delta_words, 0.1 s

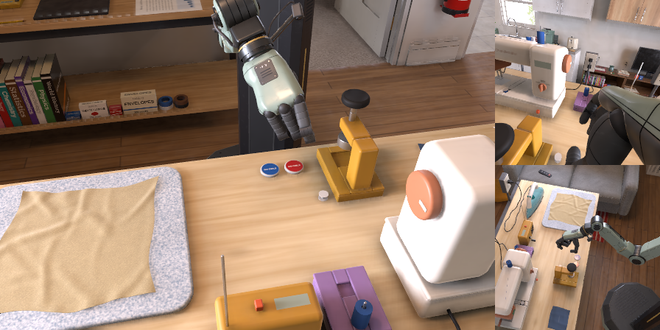R 110 517 670, 46 89 -4, 8 -8 -99, 28, tips 22 24 129, 22 89 130, 8 53 90, -13 48 80. Camera 1537, 0 67 74, 100 1 0

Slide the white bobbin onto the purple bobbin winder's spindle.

R down 26 near 1 close 1t500500500i500500499m500500500r500501500
